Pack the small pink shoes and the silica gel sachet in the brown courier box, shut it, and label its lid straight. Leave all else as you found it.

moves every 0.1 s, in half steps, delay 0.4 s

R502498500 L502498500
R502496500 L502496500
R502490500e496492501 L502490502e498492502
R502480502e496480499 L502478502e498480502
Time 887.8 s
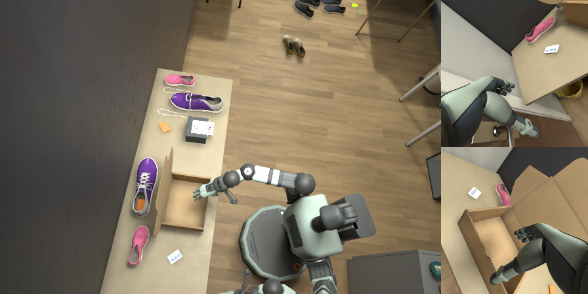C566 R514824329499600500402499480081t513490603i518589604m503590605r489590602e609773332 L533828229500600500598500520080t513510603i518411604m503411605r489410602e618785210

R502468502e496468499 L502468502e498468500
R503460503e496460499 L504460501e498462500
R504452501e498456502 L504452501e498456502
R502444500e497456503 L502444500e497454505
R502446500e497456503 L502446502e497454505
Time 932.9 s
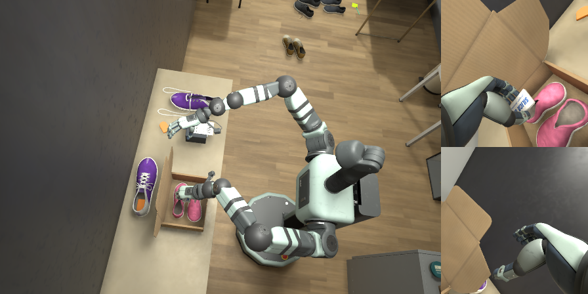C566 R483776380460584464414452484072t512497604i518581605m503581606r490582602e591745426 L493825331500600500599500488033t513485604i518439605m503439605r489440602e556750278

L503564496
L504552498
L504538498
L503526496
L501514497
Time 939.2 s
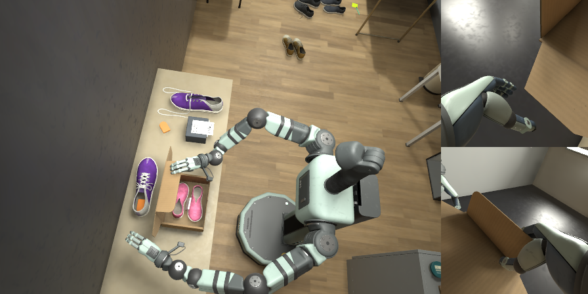C566 R479796347407521470486404475038t513516604i518568606m503564605r490560602e567774404 L448807281434564540555577467070t513502605i518420605m503420605r489419602e558779240

R508538498500500491500i500501501m501504500r501506499
R508518498i500497502m501499501r501501500
R505482497i501494502m501495501r501497501
R503448496i501492502m501493502r501495501
R504424498i501492502m501492502r501495501
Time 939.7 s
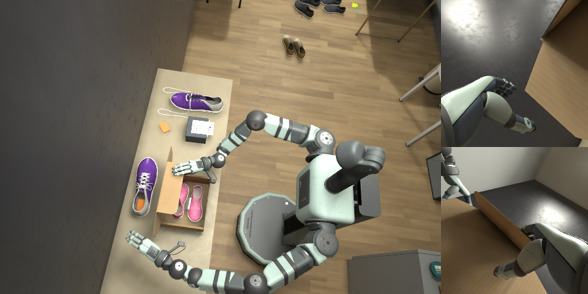C566 R482807348408527470480405477077t513499604i517588603m503588604r489585601e566779404 L448807282434564540555577467070t513502605i518420605m503420605r489419602e558779240

R505428522502500495500i501492502m500494501r500496501
R510446565502500490500
R509466597500502487500i500498500r499498500
R505478611498502483500i500501499
R492488608499504480500e546474560
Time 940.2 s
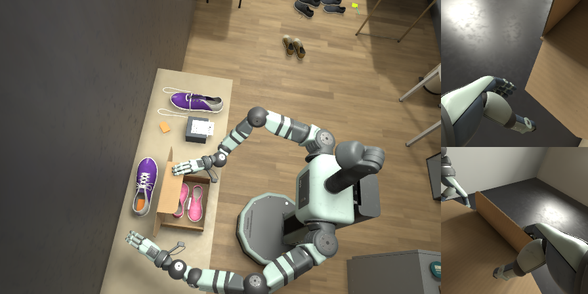C566 R483800347409529470477406477073t512498604i517583605m504584605r490584602e568772407 L448807281434564540555577467070t513502605i518420605m503420605r489419602e558779240

R478496603500504479500
R459508592501504477500
R443524580500504475500
R431540557500506475500
R423552530501506477500
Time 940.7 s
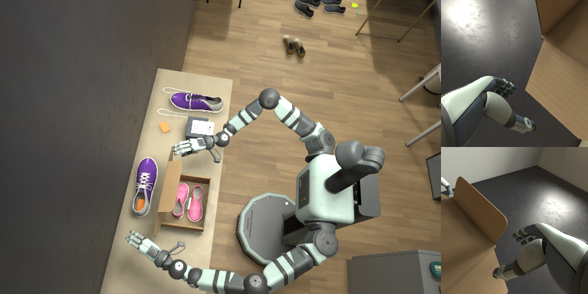C566 R483792370413541472465409477070t513498604i518580605m504580605r489581602e579759422 L448807282434564540555577467070t513502605i518420605m503420605r489419602e558779240

R429550507500504479500
R445544491500502484500
R469526485500502491500
R491510491
hold
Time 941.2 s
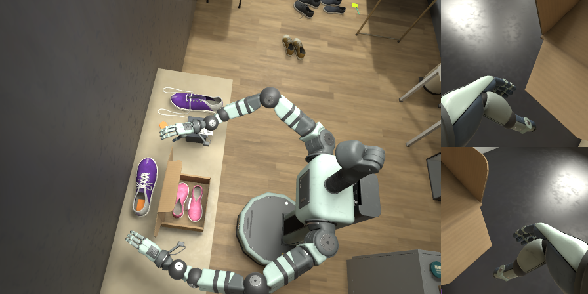C566 R468800388423559476445419479070t513498604i518580605m504580605r489581602e578762422 L448807282434564540555577467070t513502605i518420605m503420605r489419602e558779240

R505498502
hold
R509498488501500502500 L510498510501500502500
R520496469500500504500 L522498524500500504500
R533496460500498504500 L537496528500500504500
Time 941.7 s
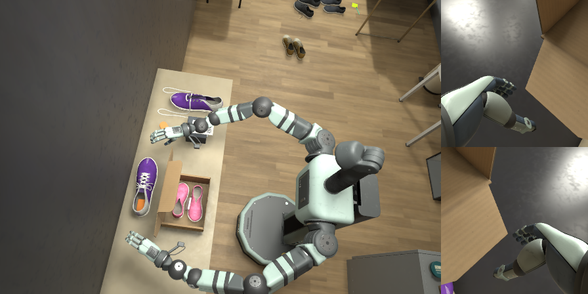C566 R459807386428565476439424480070t513498604i518580605m504580605r489581602e572768415 L448807281434564540555577467070t513502605i518420605m503420605r489419602e559779239

R543496466 L548496522e519494472
R546498475501504502500 L551496516499498503500
R549498481501510502500 L551498511499492503500
R547500477500514500500 L550498512500486500500
R544500472497516499500t503501501e507486505 L551500518502484499500t502499500
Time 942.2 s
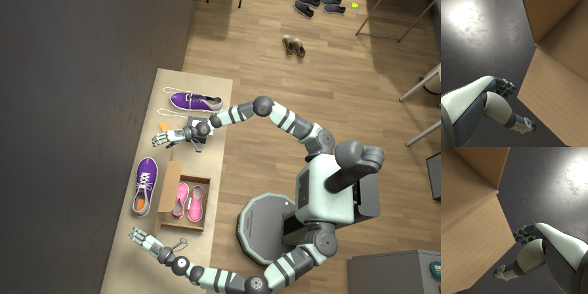C566 R462807381426563476440423479070t513498604i518580605m504580605r489581602e573766415 L451807285433563540553578467070t513502605i518420605m503420605r489419602e560777237

R533498464494508494500t506501501 L540500528503492494500t505498501
R516498457488492486500t510503502 L524498541508508485500t509497501
R506502456482480480500t512504502 L513500545512520475500t512497502
R504506461479478477500t511504501 L512506544514522472500t512497501
R504510469478482476500t509503501 L512508535516520471500t510497501
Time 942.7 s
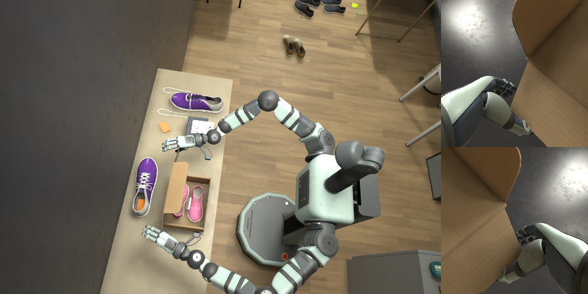C566 R473807376424563484439422484072t505496603i518580605m504580605r489581602e577759418 L463807287429562534555578472071t505504603i518420605m503420605r489419602e567774228

R501508477478482476500t506502500 L507508526516518471500
R499504482476482477500t504501500 L503504519518518470500
R500504487476480477500t502501500 L502504517518520470500t503498500
R499506485476480477500 L502506517519522472500t502498500
R499508482474478477500t501501500 L501510520520522473500
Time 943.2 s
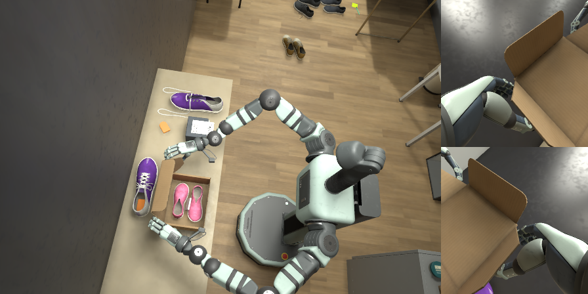C566 R477808366439571465429431486069t515499605i518580605m504580605r489581602e577758418 L469808297448570548566569471069t514502605i518420605m503420605r489419602e566771229

R501512477475478479500t501500500i503498501 L504512525521520475500t501500500
R501516472475478479500t501499500 L506516528518520474500t501501500i505503501
R501518468480480479500t501498500i505495502 L506518533514520475500t500502500
R501522463484482479500t501498500i507493503 L506520537512520475500i508507502m501500500
R504522461491482482500t500498500i508490503m501499500 L509520538507518480500t500502500i509511503
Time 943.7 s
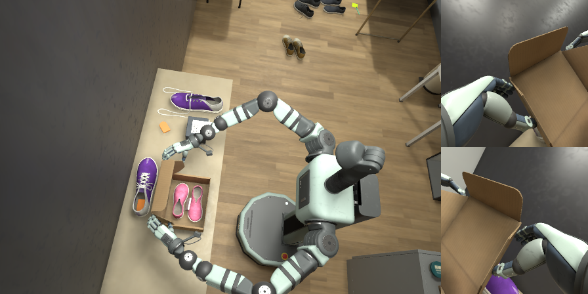C566 R476809364460571442418444488070t515500605i514583604m503581605r489581602e576763419 L469809299474570566577557470068t515500605i514417604m503420605r489419602e563773233

R507520462496484488500i509487504 Li510515504
Rt499503500i508490504r500497500 L513514536t500501500i510518505
Rt499511501i507489504m501497500r500496500 Lt500501500i511520505
Rt500517501i506485504m501495500 Li511522505
R508512468t501516500i506484504r500502500 L514514531i511524504
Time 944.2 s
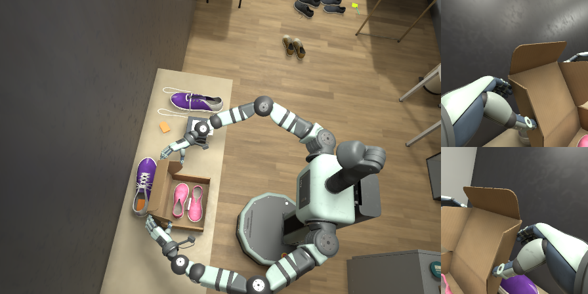C566 R475810363474563427412453490075t514498605i511590603m502582605r489581602e573772418 L468810300491563578584547471075t514501605i511409602m502419605r489419602e560779238

R507510480t501508500m501496500 L511512521i510525504
R509510495t501499500i507487503m501498500 L509510509t500497500i506513503m501501500
R507510510t501494500i506490502m501500500 L505508497t500491501i502510502m500503500
R500494530508500502500t501489499i502499499r500498500 L493496479491502505500t501488501i497499500r500501500
R502488524518510508500t501485498i501505499m500504500r500501500 L496488480483492514500t501501500i498494499m500499500r501500500
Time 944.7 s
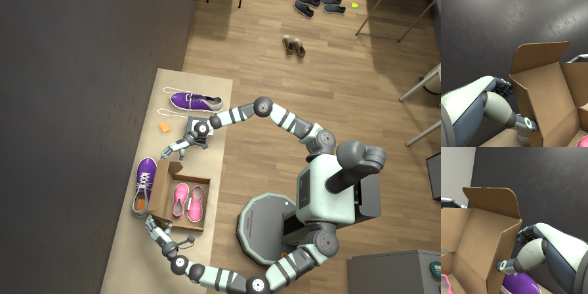C566 R475810363475562426412454491060t512510606i510587603m502579605r489578602e573772418 L468810300491562578584547472075t513503605i514411603m503419605r489419602e560779238

R503486514520512512500t501486498 L500486487482488517500t501506499
R505492504514508509500t502490498 L502490492490492510500t501508499
Rt502494499 L503498496t501506499
hold
Rt501499500
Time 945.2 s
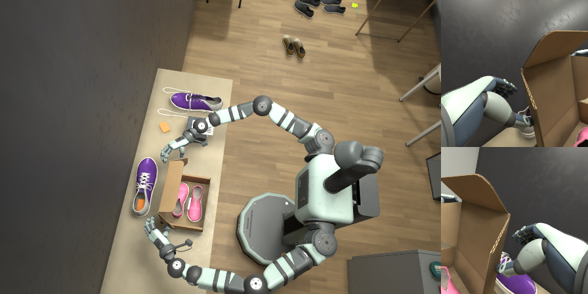C566 R474811366476567430412454486063t512502605i517577605m503578605r489580602e574770419 L466811297492567574582547467061t512496605i518423606m503421605r489419602e560778238

Rt501501501 Lr499500500
R505496502t501503501
R504496500t501504501 Lt501500500
R500494500507506505500t501504501 L501494502492494506500
R496492502518514513500t500503501 L496492500483486516500t501499500
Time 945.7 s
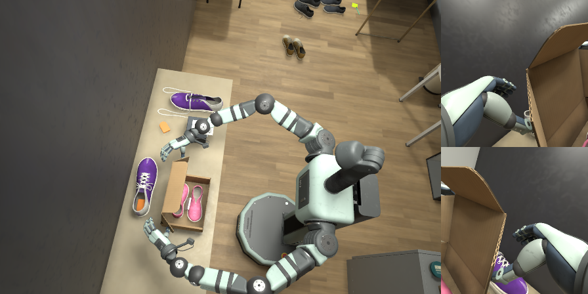C566 R474810367471570435414452487076t513492603i518580605m503581605r489581602e574767419 L466810296487570571581548468072t513504604i518419605m503419605r490419602e560776237

R495488503526518515500t500503500 L493488499478482523500
R494488506527520517500t500502500 L494488497477482524500t501499501
R491488505527520517500 L493490499474480523500t500499500
R491492505530520518500 L491492500474480523500
R492492502526518515500 L492492502479484520500t499499500
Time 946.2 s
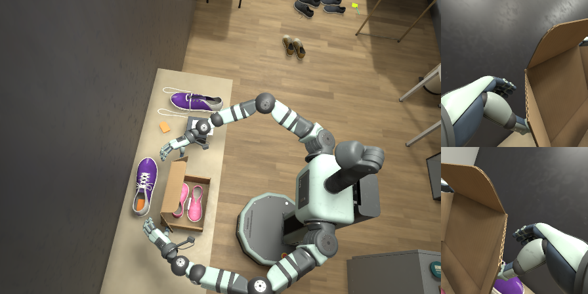C566 R473810367465572440415449488072t513497605i518580605m503581605r489581602e575765418 L465809296480572566580551469072t513504604i518419605m503419605r489419602e561773236

R495494503520514512500 L494492501485488515500
R499494503510508506500 L498496501491492509500
L501496502496496505500
R503498501
hold
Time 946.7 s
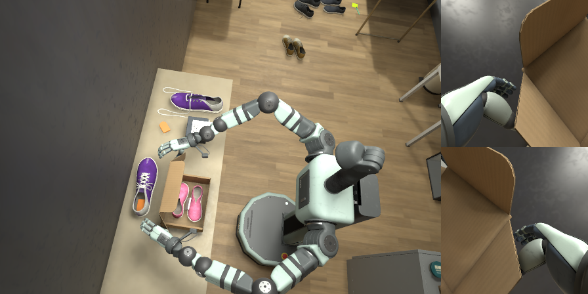C566 R470807369446577467421439488070t513499605i518580605m503581605r489581602e575756413 L461807295455577545574560470070t513502604i518419605m503419605r489419602e563767236

hold
R506500499496496502500 L507500505504506500500
R511502494490490503500 L510502510511512499500
R513506491487486500500 L512504514515518499500
R514504488485484501500 L511504517515520499500
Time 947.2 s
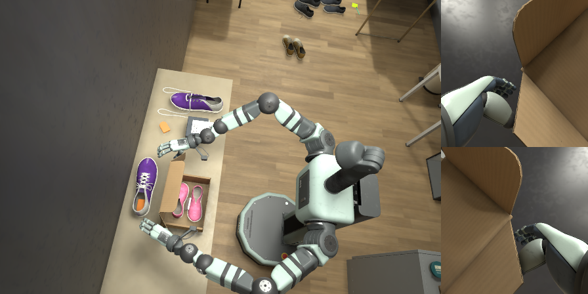C566 R469807369443577473423438488070t513499605i518580605m503581605r489581602e575755412 L461807294450577540572562470070t513502604i518419605m503419605r489419602e563766236

R512504489485486497500t499499500 L510504515514516492500
R511504494484488491500 L510504510513514486500
R509502495483488486500 L510502506511512483500
R509504495485488485500 L509504504511510483500
R509504495483488484500t501500500 L510504506512510480500
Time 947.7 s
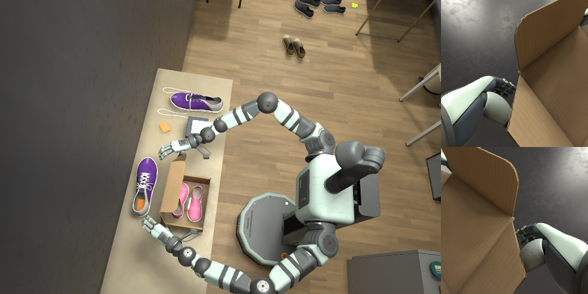C566 R472808367445573460424436486070t513499605i518580605m503581605r489581602e575758415 L463808298457573553569564467070t512502604i518419605m503419605r489419602e562770236

R508506494478488480500 L511506508515512474500t501500500
R508506494477488478500t502500500 L511506508517514473500
R509506491479488482500t503500500 L512508509515514476500
R509506488481490485500 L513506511514510479500t503500500
R509506486483490486500t504501500 L512506514513508482500
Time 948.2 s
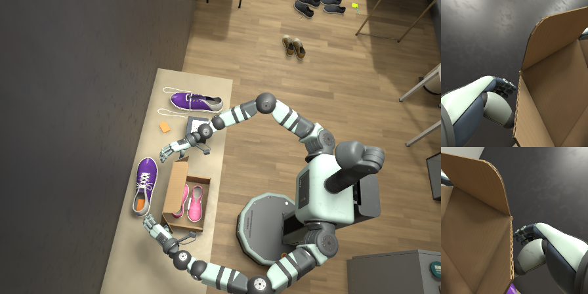C566 R473809365460572444418445487070t511498604i518580605m503581605r489581602e574762417 L465809299476572565576556466070t511502604i518419605m503419605r489419602e560773237

R508504485485492490500 L512504514511508487500t504500500
R508504485489496492500t505501500 L510504515509506491500
R508502485493498495500 L510502515t505499501
R506500486t505502501 L511500517
R505500488 L509500513500500500500t505498501
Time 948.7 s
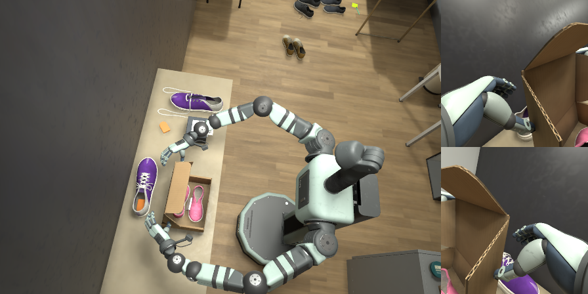C566 R475811362478567429411456486071t510497604i518580605m503581605r489581602e573769417 L467811302497566575582544464070t510503604i518419605m503419605r489419602e558777241

Rt506502501
Rt506503501 Lt505498500
Rt506503501 L505498504t505497500
Rt506503501
Lt506497501
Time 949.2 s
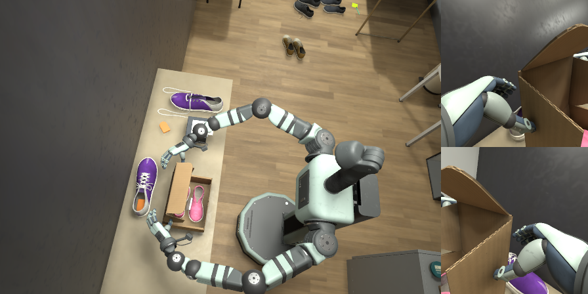C566 R476812359481564426410458486071t511497604i518580605m503581605r489581602e572771416 L469812305501564577583542463071t511503604i518419605m503419605r489419602e557779242

hold
hold
hold
R506498494 L508498507
R510500493501502502500 L512500509
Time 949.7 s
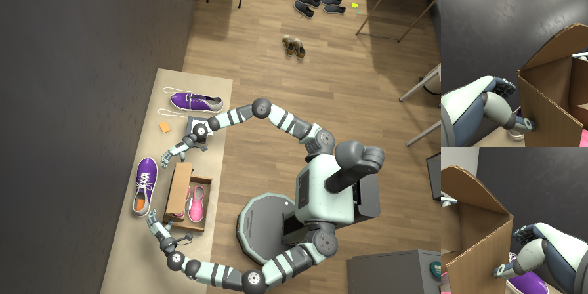C566 R476812359481564426410458486070t513498605i518580605m503581605r489581602e572771416 L469812305501564577583542463070t512502604i518419605m503419605r489419602e557779242

R518504491t505502500 L518502508
R525508491501502502500 L525506505499500503500
R532510492503502505500 L532512501498500505500
R536514492505500509500 L537516501497500511500t504499500
R540516490506500515500t504500500 L539518502498500517500
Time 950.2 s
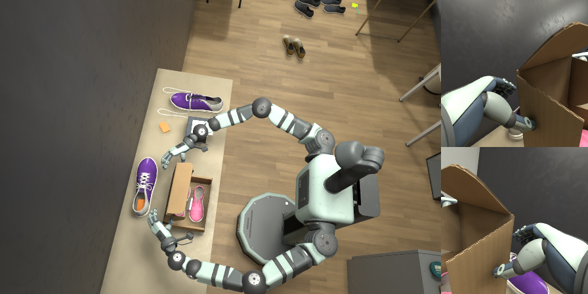C566 R476812358481564426410458487070t513498605i518580605m503581605r489581602e572771416 L470813305501564577583542463069t513502605i518419605m503419605r489419602e557779242

R539520493505500518500 L541520501500500521500
R536524492505500518500t503499500 L538524500501502520500t502501500
R534526491505498518500t503499500 L534526500501502518500
R530524493503498519500 L529526498501502518500
R526522497501498515500t501499500 L524522498501502515500t501501500e510528490
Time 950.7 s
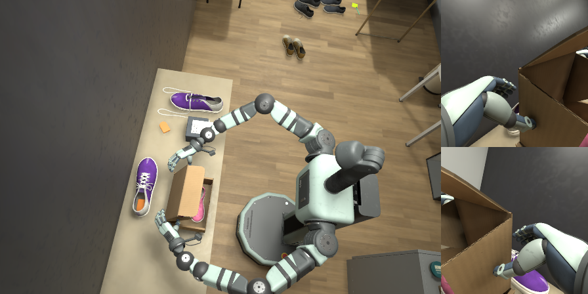C566 R484816357476565428414452485068t514500605i518580605m503581605r489581602e575768420 L477816305496565576579548462068t514501605i518419605m503419605r489419602e561777235

R521518500501500511500t501499500 L519518497502500512500e506526490
R515514499502502508500t500499500 L515514499500498509500t500501500
R509508500t500499500 Lt499501500
Rt499499500
hold
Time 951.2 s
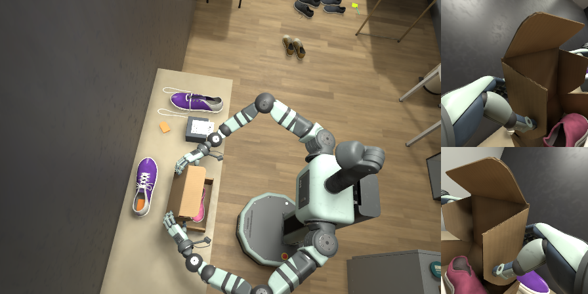C566 R491822355468563429422440482070t515499604i518581605m503581605r489581602e576771422 L484822304488563576570560461069t515501605i518419605m503419605r489419602e565782230

hold
Rt499500500
R504500500 L505500502t500499500
R514502497 L513500502t499499500
R522506495 L520504503
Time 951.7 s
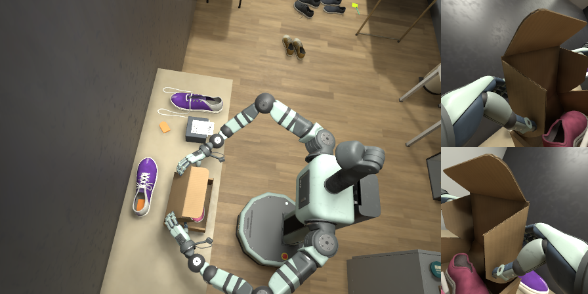C566 R492823355466563430423438482071t514497604i518581605m503581605r489581602e576773423 L485824304486563576569562462071t513503605i518419605m503419605r489419602e566783229

R527514495 L525512500
R527520495t501501500e501520506 L527520499
R523524497t501501501i499499501 L523524497t502500500
R520524499 L520522499
R516522500t502500501i499497501 L515520499t503500500
R514520501 L512518498
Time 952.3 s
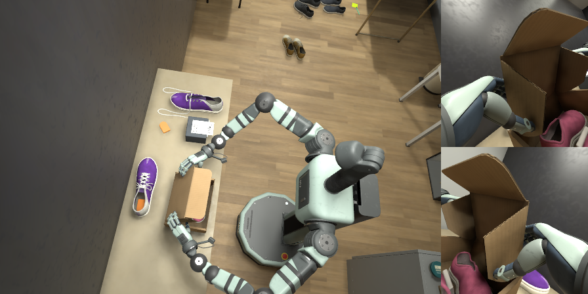C566 R495825355466563430423438482071t512497604i518581605m503581605r489581602e577773424 L488825304486563576569562462070t511502604i518419605m503419605r489419602e567783227

R511514503i500495500 L510514497
R508510502 L507506496t503500500i500502500
Rt503501499i500494500m500498500 L504502498
L503500501i499502501
Ri499494501 Lt503499501
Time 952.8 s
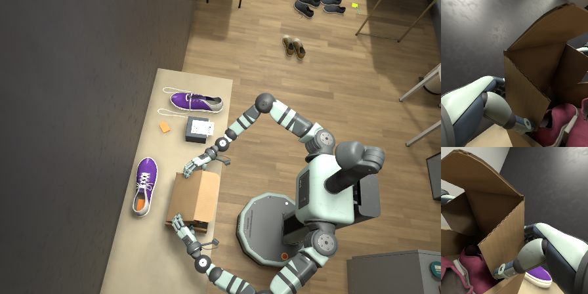C566 R499831354466563430424438482072t511498605i517583605m503582605r489581602e577777425 L492831303486563576569562462070t512502604i518418605m503419605r489419602e568786226

Rt503502500m500498501
R504498507t503500500i499495502m501499501r500501500 Lt503500501i500500501m500498500r500498500
R511486521i499496502m501500501r500502500 L504498498498500501500t502504500i500496500m500495500r500495500
R519468535t502499500 L506498494497500504500t502506499i500495499m500494500r500494500
R528446539503504501500t501500501m500501500 L508496494497500506500t501506498m500496500
